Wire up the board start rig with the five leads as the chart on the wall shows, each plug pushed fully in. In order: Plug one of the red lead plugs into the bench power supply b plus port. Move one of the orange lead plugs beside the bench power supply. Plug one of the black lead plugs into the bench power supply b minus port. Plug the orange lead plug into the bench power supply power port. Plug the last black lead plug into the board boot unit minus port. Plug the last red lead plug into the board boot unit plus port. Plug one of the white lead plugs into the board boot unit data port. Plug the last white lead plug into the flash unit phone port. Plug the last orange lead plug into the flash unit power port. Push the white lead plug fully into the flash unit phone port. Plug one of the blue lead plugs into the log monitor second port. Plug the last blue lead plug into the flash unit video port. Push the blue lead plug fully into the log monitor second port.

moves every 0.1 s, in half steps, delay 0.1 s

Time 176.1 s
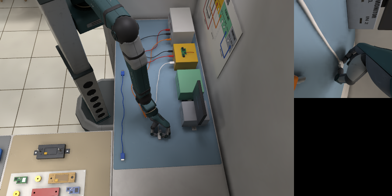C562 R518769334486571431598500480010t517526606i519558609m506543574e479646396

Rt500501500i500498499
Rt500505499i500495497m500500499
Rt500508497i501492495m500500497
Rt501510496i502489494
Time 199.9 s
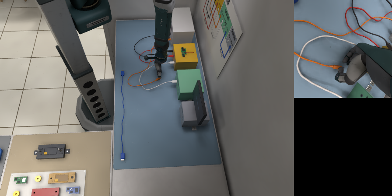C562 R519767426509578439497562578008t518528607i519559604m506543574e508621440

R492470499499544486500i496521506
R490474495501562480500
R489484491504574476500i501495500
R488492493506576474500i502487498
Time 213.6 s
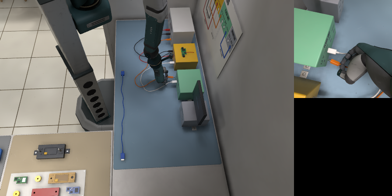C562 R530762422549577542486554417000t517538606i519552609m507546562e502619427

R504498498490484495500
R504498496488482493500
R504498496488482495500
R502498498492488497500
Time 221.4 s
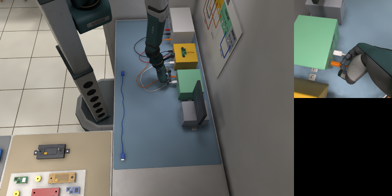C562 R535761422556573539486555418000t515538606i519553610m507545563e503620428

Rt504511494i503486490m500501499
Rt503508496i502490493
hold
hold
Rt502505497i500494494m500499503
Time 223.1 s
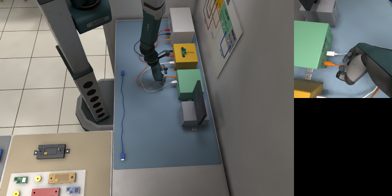C562 R528756421557573537483555418006t517533606i518563608m506544574e501615427

hold
R497496484490484501500t500498500i500501499
R496494468482470505500
R497502462480464507500i500501500
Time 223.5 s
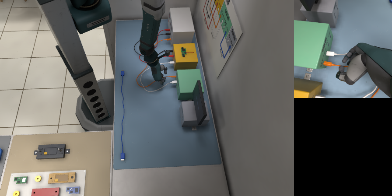C562 R527756420555574538487552416006t517532606i518562608m506544574e500615426

R496510466480466505500
R497508480486480503500
R499502492
hold
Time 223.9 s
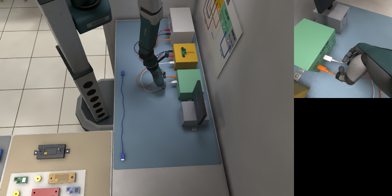C562 R526757413544582538505540409008t517531606i518563608m506544574e498616421

R498500500500500500500
R502502500
R522514500502500500500
R540524499504500500500
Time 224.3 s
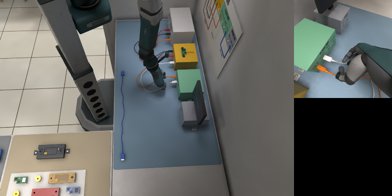C562 R527758413543582538505540409008t517531606i518563608m506544574e498616421

R540524499
R528518500502500500500
R514508499
hold
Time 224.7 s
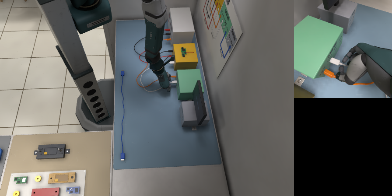C562 R535762413543581540505542409008t517531606i518563608m506544574e500621423

hold
Rt500505500i500495500
hold
Ri500495500
Ri501495500
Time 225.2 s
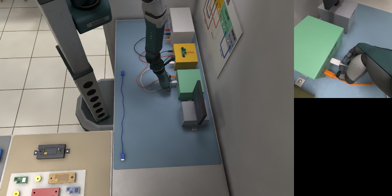C562 R535762413543581540505542409002t517535606i518559608m506544574e501621423

Ri501495500
Rt500501500i501495499
Rt500502500i500495499
Rt500503500i499500500
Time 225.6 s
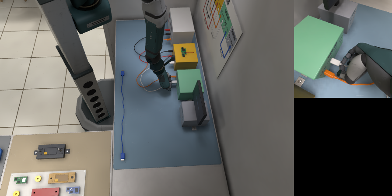C562 R535762413543581540505542409000t517536606i519554608m506544574e501621423

Rt501502499i501497499
Rt501509495i502490494m500500498
Rt502514491i503485490m500500497
Rt502516490i503484489m500500497
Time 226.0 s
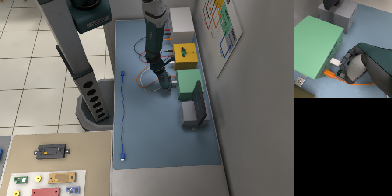C562 R534762413543581540505542409000t518537606i520553608m506544573e501621423

Rt502515491i502485490m500500497
Rt502511494i502489493m500500497
Rt501508496i501492495m500500497
Rm500500497
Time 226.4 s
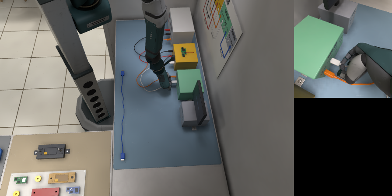C562 R535762413543581540505542409000t517538606i519552608m506544569e501621423

Rm500500497
Rm500500497
R502498500
R506496502m500500497
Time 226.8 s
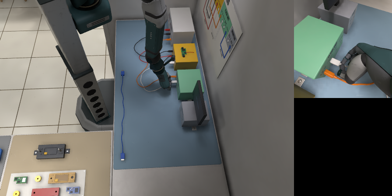C562 R535762413543581540505542409000t517538606i519553608m506544565e501621423

R508494503i502491494m500501498
R510494501t502510494i502489493
Rt502512493i503488492
Rt502514492i503486491
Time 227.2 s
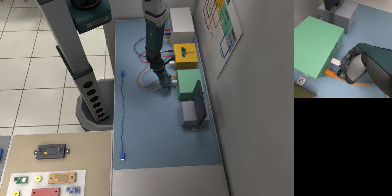C562 R535762413543581540505543410000t517538606i519553608m506545563e501621423

Rt502515491i503485489
Rt503516490i504483488
hold
R512498501500498500500
R514498501
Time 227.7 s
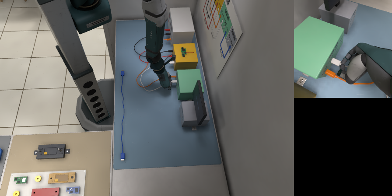C562 R535762413543581540505543410000t517538606i519553608m506545563e501621423

R518496499
R520496499498498498500
hold
R520498497
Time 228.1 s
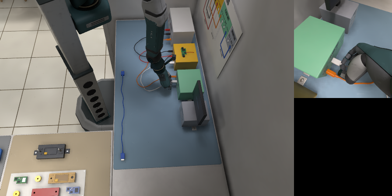C562 R535761414543581541505543410000t516539605i519553608m506545563e501621424

hold
hold
R508498499t503514492i503484489
R500500500498500500500t503512493i503486491
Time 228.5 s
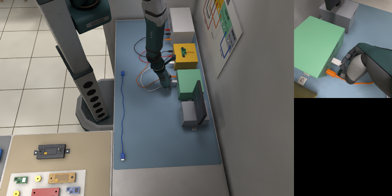C562 R535761414543581541505543410000t516539605i519553609m506545563e501621424

R498500500t502510495i502488493
Rt502509496i502489494
Rt502508496i502490494
Rt501507496
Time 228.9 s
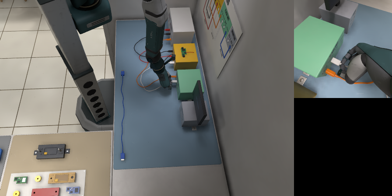C562 R535761414543581540505543410000t517538606i519553609m506545563e501621423

Rt502507497i502491495
Rt502506497i502492495
Rt501503498i501496496m500500502
Rt500496500i499505498m500500506
Rt500492500i499511499m500499510
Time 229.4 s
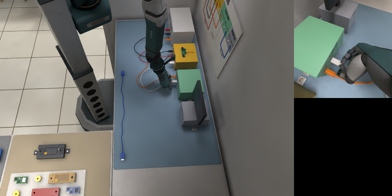C562 R535762414543581540505542410000t517538606i520554609m506545563e501621423

Rt500491501i498512500m500499508
Rt500493501
Ri499503500m500500502
hold
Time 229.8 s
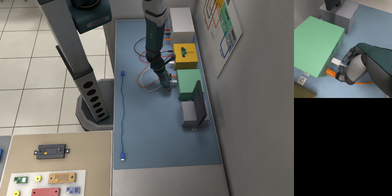C562 R535761414543581540505542410010t517529606i518565608m506544573e501620423

R494498500
R475480490500506500500
R457464481500512500500
R467474486
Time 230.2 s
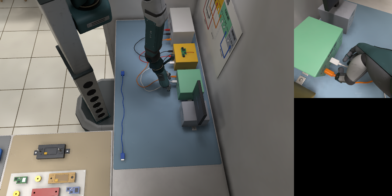C562 R533760413544581540504542409012t517528607i517566608m506544574e499619423

R488492495
hold
hold
R477502460488488503500t499494500i499505500
